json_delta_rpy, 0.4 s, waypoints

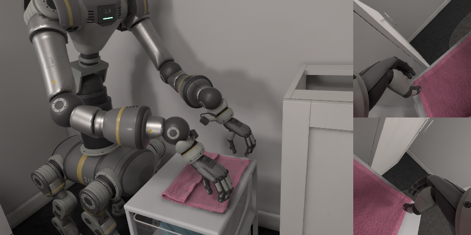R 715 -219 671, 1 0 -100, 100 4 1, 28, tips 13 19 105, 17 60 106, 3 60 105, -11 60 102, -24 61 92. L 695 7 671, 1 1 -100, -100 -4 -1, 28, tips 13 -19 104, 17 -60 105, 3 -59 105, -10 -60 102, -23 -62 92. Camera 1005 -783 1152, -53 76 -37, 84 53 -12

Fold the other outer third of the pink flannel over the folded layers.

{"right": {"position": {"x": 3.2, "y": -0.2, "z": -34.1}, "rotation": {"roll": 0.0, "pitch": -0.1, "yaw": 0.4}, "thumb": {"thumb_x": 0.0, "thumb_y": -0.1, "thumb_z": 0.0}, "index": {"index_x": 0.0, "index_y": 0.1, "index_z": 0.0}, "middle": {"middle_x": 0.2, "middle_y": -0.7, "middle_z": 0.0}, "ring": {"ring_x": 0.1, "ring_y": -0.3, "ring_z": 0.4}, "little": {"little_x": 0.1, "little_y": 0.2, "little_z": 0.0}}, "left": {"position": {"x": 3.9, "y": 3.0, "z": -34.5}, "rotation": {"roll": -0.4, "pitch": -0.4, "yaw": 0.5}, "thumb": {"thumb_x": 0.0, "thumb_y": 0.1, "thumb_z": 0.0}, "index": {"index_x": 0.0, "index_y": 0.3, "index_z": 0.0}, "middle": {"middle_x": 0.0, "middle_y": 0.5, "middle_z": 0.0}, "ring": {"ring_x": 0.0, "ring_y": 0.5, "ring_z": -0.1}, "little": {"little_x": 0.0, "little_y": -0.2, "little_z": 0.0}}}
